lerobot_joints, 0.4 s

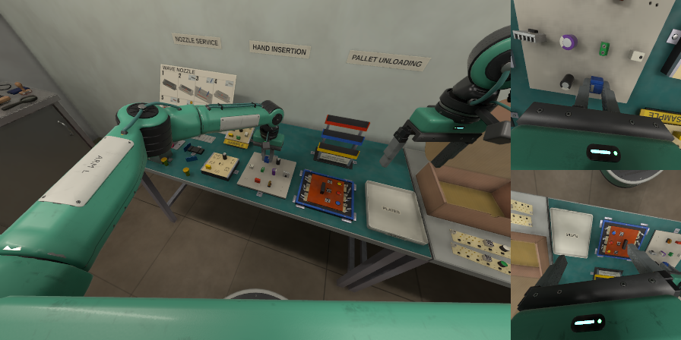R joints 112 73 -89 124 -72 104 -127, 429 -353 270, 0 0 -100, 0 100 0, 110. L joints 89 3 -104 61 96 -77 39, 684 -44 28, 0 0 -100, 32 95 0, 21. Torso joints 474. Camera 134 -1 564, 67 1 -74, 1 -100 0
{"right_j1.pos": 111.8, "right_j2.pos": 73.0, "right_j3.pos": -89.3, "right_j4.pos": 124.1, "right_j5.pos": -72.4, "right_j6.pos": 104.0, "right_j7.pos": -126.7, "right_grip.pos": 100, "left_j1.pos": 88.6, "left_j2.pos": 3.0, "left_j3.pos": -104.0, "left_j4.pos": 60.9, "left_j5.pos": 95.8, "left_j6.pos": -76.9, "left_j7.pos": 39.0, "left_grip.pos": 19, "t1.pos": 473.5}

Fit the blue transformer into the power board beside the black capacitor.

{"right_j1.pos": 111.8, "right_j2.pos": 73.0, "right_j3.pos": -89.3, "right_j4.pos": 124.1, "right_j5.pos": -72.4, "right_j6.pos": 104.0, "right_j7.pos": -126.7, "right_grip.pos": 100, "left_j1.pos": 89.1, "left_j2.pos": 3.1, "left_j3.pos": -103.7, "left_j4.pos": 61.1, "left_j5.pos": 96.0, "left_j6.pos": -77.5, "left_j7.pos": 39.0, "left_grip.pos": 13, "t1.pos": 473.5}
